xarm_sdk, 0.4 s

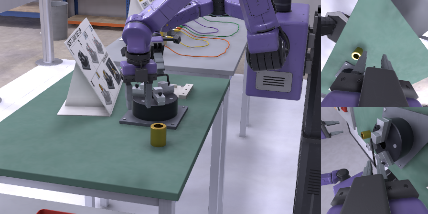R 451 4 152, -39 75 -53, 24 -46 -85, 17. L 405 399 173, 0 0 -100, 86 51 0, 44. Base. Camera -28 1742 708, 25 -90 -36, -96 -27 1
right.set_servo_cartesian([450.9, 4.3, 152.3, -121.7, -0.1, 27.6])
right.set_gripper_position(151)
left.set_servo_cartesian([405.1, 398.7, 172.9, 179.8, 0.0, 120.8])
left.set_gripper_position(396)
base.move(0.0, 0.0, 0.0)

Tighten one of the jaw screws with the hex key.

right.set_servo_cartesian([440.4, 30.9, 163.5, -152.4, 0.1, 27.8])
right.set_gripper_position(0)
left.set_servo_cartesian([404.8, 399.0, 172.9, 179.8, 0.0, 120.8])
base.move(0.1, 0.0, 0.0)
